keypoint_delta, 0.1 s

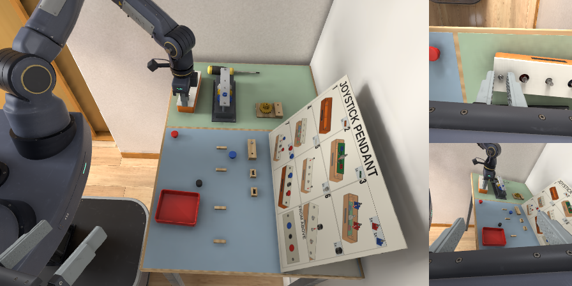R -208 402 118, 35 32 88, 89 -40 -21, 110. L -89 671 644, 0 100 0, 10 0 100, 18. Base. Camera 1524, 1 82 57, 100 -1 0

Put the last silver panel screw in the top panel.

R500500500500501500500500500 L499500501494500499509499499 B500500500
